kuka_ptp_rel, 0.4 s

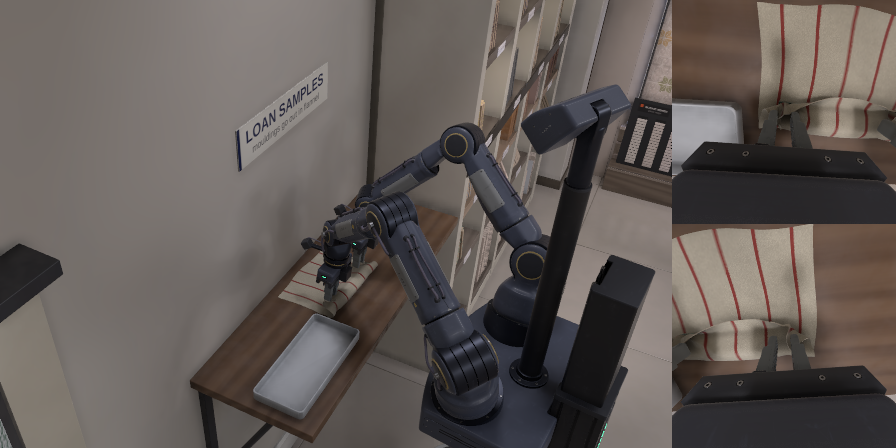R joints -3 49 -3 87 -28 41 17, 555 -185 47, 10 1 -99, 8 -100 0, 18. L joints -34 63 -15 77 -10 45 38, 543 -22 47, 10 1 -99, 8 -100 0, 18. Torso joints 521. Base. Camera -262 1201 1373, 44 -67 -60, -83 -56 2

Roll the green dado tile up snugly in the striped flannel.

R: PTP_REL {A1 1.56, A2 4.21, A3 1.71, A4 -9.40, A5 -0.68, A6 1.52, A7 -1.64}
R: GRIP(30.4)
L: PTP_REL {A1 2.67, A2 3.42, A3 -0.85, A4 -8.55, A5 -1.02, A6 1.47, A7 -2.10}
L: GRIP(30.4)
